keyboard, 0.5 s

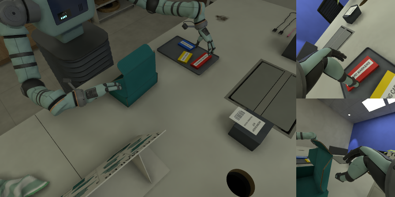R -150 537 469, 52 61 59, 82 -56 -14, 43, tips 12 11 104, 18 67 105, 4 67 105. L 277 630 814, -1 100 0, -70 -1 72, 74, tips 12 4 105, 18 -82 106, 4 -83 106. Base. Camera 1470, -2 79 61, 100 3 0

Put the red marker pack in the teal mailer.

L> d5 f5 x1
